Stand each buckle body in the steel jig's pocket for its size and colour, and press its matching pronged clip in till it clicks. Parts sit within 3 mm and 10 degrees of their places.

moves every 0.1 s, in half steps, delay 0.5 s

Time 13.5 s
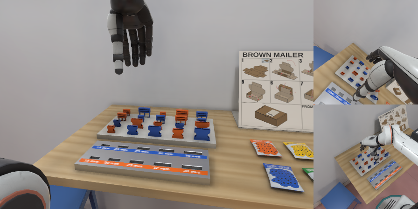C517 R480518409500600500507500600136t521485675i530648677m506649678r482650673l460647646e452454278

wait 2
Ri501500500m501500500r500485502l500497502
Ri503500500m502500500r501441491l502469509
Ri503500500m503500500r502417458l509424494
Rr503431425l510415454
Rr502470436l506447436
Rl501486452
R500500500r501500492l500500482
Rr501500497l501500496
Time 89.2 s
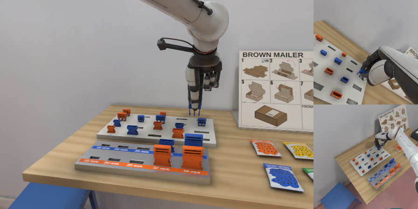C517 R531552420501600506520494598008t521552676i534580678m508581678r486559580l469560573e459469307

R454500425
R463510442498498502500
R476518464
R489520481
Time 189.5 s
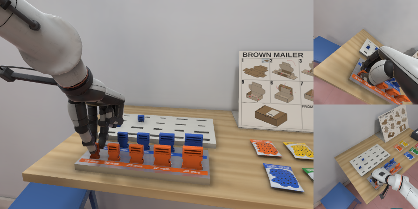C517 R462565375500600505518495598004t521553676i534578678m509578678r486561580l468560572e419453259

Rt500499500i500502500m500502500
R500494500t500495500i500506500m500507500r500499502l500499502
R500482500t500492500i500507500m500509500r500500505l500500504
R500466502t500495500m500507500r500497508l501498505
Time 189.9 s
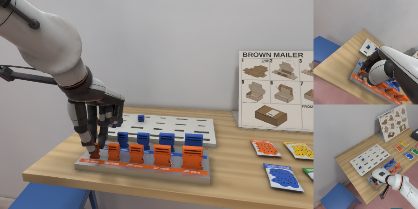C517 R462565375500600504518496598008t521550677i534580678m509580678r486561580l468560572e419454259

R502450508m500503500r500499504l502497508
R501442518r500496506l501498505
R503448542r500497505l500500504
R506464564r500498505l500500502
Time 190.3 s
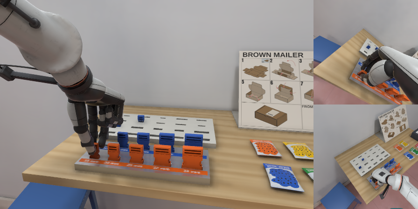C517 R462563374500600504518496598019t521546677i534586678m509586678r486561582l468559574e418454258

R507488585r500500503l501500502
R506504597r500501502
R508516601502502500500l501499501
R508520601l500499501
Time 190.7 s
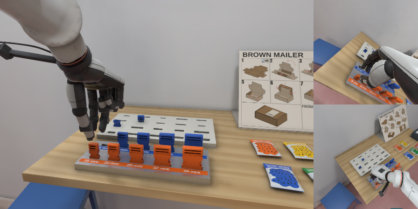C517 R462552379501600504518496598024t521544677i534588678m509589678r486556590l469557581e418454257

R508522597i499500500
R508522599
R508526593
R505530580
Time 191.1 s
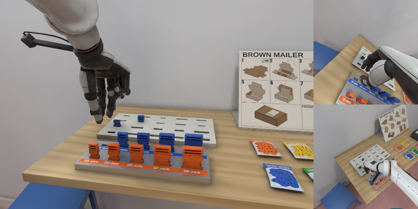C517 R464552399500600502519498598024t521544677i534588678m509589678r486557593l470556584e427453275

R505530554
R502526528
R501516510
R500508502
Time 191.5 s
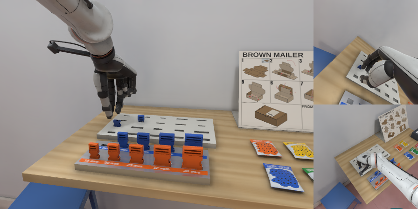C517 R466557420500600502519498598024t521544677i533588678m509589678r486557593l469556584e433457295

R500504500
hold
R500500498
hold
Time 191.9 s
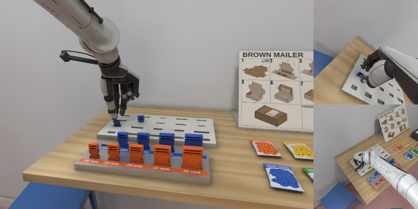C517 R467563429500600503519497598024t521544677i533588678m509589678r486557593l469556584e436460303

hold
hold
hold
R500498496
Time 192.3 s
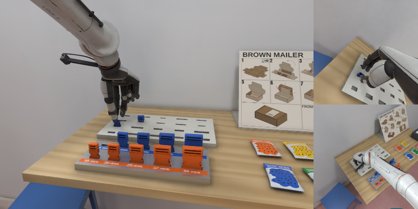C517 R467563429500600504519496598024t521544677i533588678m509589678r486557593l469556584e436460303

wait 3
R500506496
R498514496
R498520496
R500518498t500503500i500497500m499496500
R500514498t500505500i500495500m499494500
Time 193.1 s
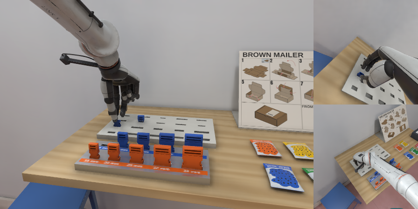C517 R467563429500600504519496598024t521544677i533588678m509589678r486557593l469556584e436460303

R500508498t500505500i500495500m500494500
Rt500505500i500495500m500494500
R500500498t500504500i500495500m500494500
Rt500504500i500495500m500494500
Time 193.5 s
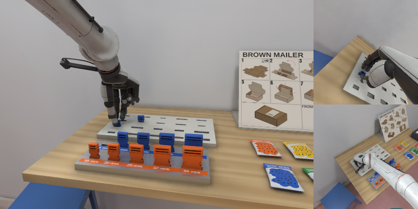C517 R467567428500600504519496598022t521544677i533588678m509588678r486557593l469556584e436461304

Rt499500500i500494500m500499499
Rt500505498i500498499m500498498l501500500
Rt501510496i499497498m500496497r500501496l501500497
Rt502515495i499497497m500494497r500500496l501501496
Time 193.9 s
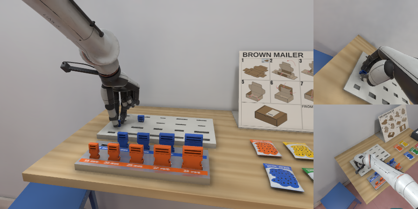C517 R467569428500600504519496598009t522550677i533581678m509580679r486557593l469556584e436461305

Rt501513497i499495498r500500496
R500496498t501511497r500500496l501501496
R500484498r500500496
R498470496m499493497r500501496l501501497
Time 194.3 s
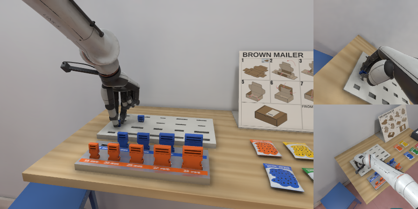C517 R467569428500600504519496598007t521551676i534579678m509579678r486557593l470556583e436461305

R499458476r500501496l500501497
R499458452
R497468424498500500500r499501496l500501497
R496482406
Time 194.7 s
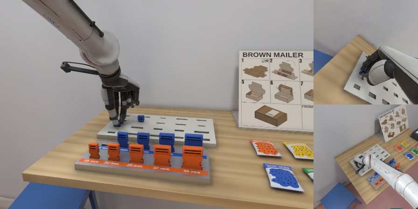C517 R467568428500600504519496598006t522552676i534580678m509579678r486557587l470557578e436461304

R498496396r499501497l500501497
R498504398
R497510412r500502499
R498512432
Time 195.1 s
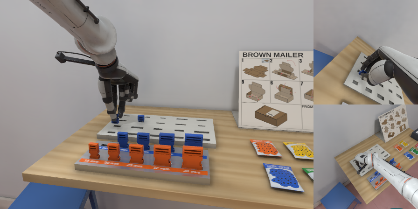C517 R466560419501600504519496598006t522552676i534580678m509579678r486558583l470558575e433457294

R501516456
R499516476
R501514490
R500508498
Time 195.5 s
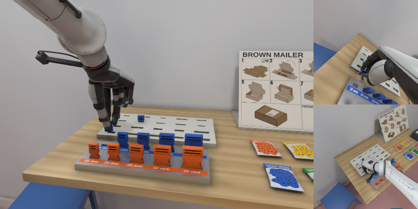C517 R465560398501600505519495598006t522552676i534579678m509579678r486559580l469559572e427453276

hold
R500500500498500500500
hold
hold
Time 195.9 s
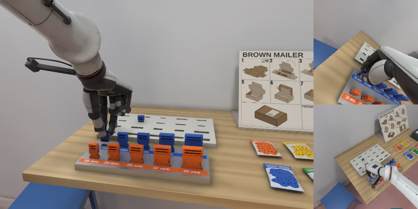C517 R465564391501600504519496598006t522552676i534579678m509579678r486560580l469559572e426453273

hold
hold
hold
R500500500
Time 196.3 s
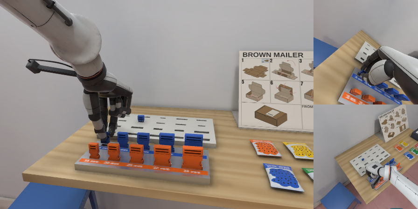C517 R465564392500600502519498598006t522552676i534579678m509579678r486560580l469559572e426453274

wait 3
R500502498t502511497i498494498m500494498r500501499
R500506500
R500508500
R500506500
R500506498
R500508498
R500508498
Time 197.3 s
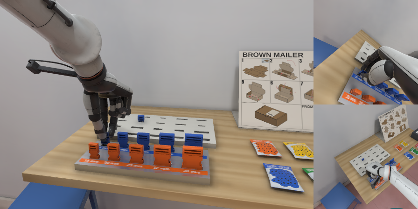C517 R465565392500600502519498598006t522552676i533580678m509579678r486561579l469559572e427453274

R500508500
R500506498
R500504498
R500502498
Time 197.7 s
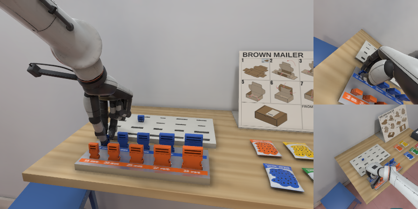C517 R465567392500600502519498598006t522552676i533580678m509579678r486561579l469559572e427453275

hold
hold
R500498500t501509497i500495498m499496498
Rt500503499i500498499m500499499
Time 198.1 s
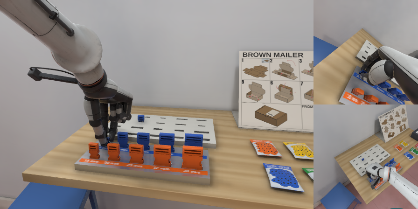C517 R465568392500600502519498598006t522552676i533580678m510579678r486561579l469559572e427453276

Rt500499500i500501500m500501500
Rt500499500i499502500m500501500
R500496498t500498500i499502500m500502500
R500492498t500498500i500503500m500502500
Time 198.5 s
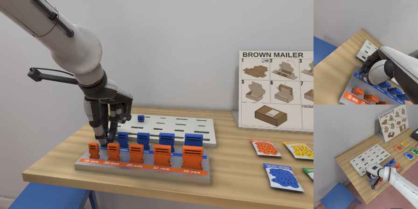C517 R465569392500600502519498598006t522552676i533580678m509579678r486561579l469559572e427453276

R500480500t500495500i500505500m500507500r500499502l500499502
R500466502t500495500i501506500m500508500
R507452516m500506500r500497509l500499506
R518448535r500498506l502496506
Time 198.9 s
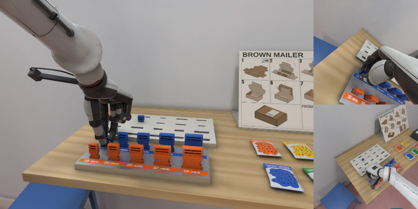C517 R465568392500600502519498598010t522550677i533582678m509581678r486561579l469559572e427453276

R530460562l501498508
R539476583r500500503
R544490593502500500500l500501504
R546496595r500500503l501500502
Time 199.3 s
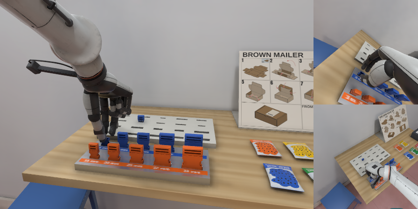C517 R466562393501600503519497598022t522545677i534588678m509589678r486559583l469558575e427453274

R546500595r500500503l501500502
R544502595r500500503l501499501
R543510591r500500503
R539518581r500499502
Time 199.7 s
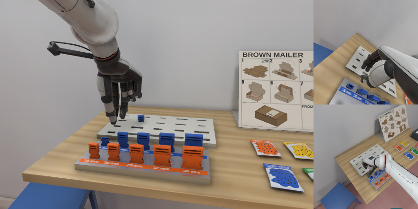C517 R474556410500600502519498598023t522544676i534588678m509589678r486558589l469556583e433455288

R527526556
R514526529
R505518510
R502508502
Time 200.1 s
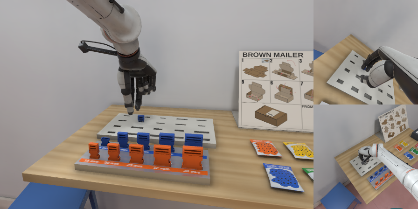C517 R484557430500600501519499598023t522544676i534588678m509589678r486558593l470555584e441463306

hold
hold
R500498498
hold
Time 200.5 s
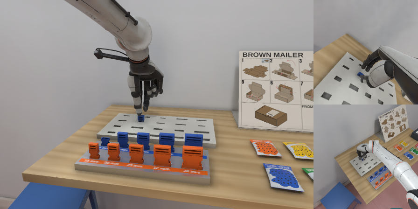C517 R488562439500600502519498598023t522544676i534588678m509589678r486557594l470555584e445468314

hold
hold
hold
R498508498
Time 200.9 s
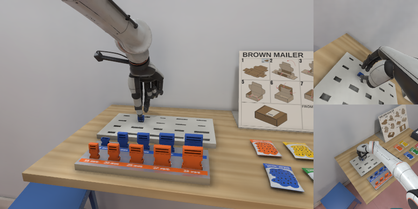C517 R488563439501600503519497598023t522544676i534588678m509589678r486557594l470555584e445468314

R498518498
R498524498
R500522498t500502500i500498500m500496500
R498516498t500505500i500495500m500494500
R498508498m500494500
R500502500t500504500i500495500m500494499
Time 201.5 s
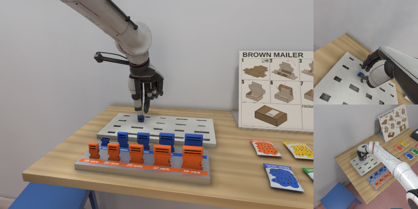C517 R488565439501600503519497598023t522544676i534588678m509589678r486557594l470555584e445468315

Rt500504500i500495500m500494500
R500498498t499504500i500495500m500495500
Rt499499500i500495500m500498500
Rt500502499i500499499m499498499
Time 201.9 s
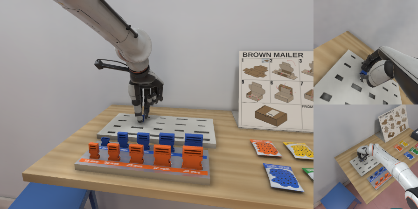C517 R488569439500600503519497598014t522548677i534584678m509584678r486557594l470555584e446469316

Rt501508498i499498499m499496498r499501498l500501498
Rt501514496i499497498m499495497r500500496l501500496
Rt501514496i499495498m500494497r500500496l501501496
Ri499494498r500500496l501501496
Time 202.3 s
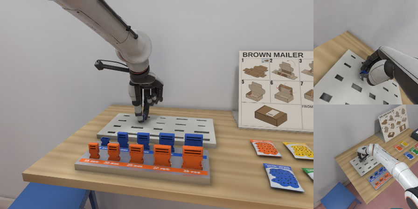C517 R488569439501600503519497598008t521550677i534579678m509579679r486557594l470555584e446469316

Rr500500496l501501496
Rr500500496
R500496498r500501496l500501497
Rr500501496l500501497
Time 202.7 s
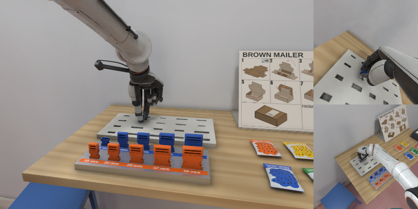C517 R488569439501600503519497598006t522552676i534579678m509578678r486557590l470556581e446469316

hold
Rr499501497l500501497
hold
R498490498
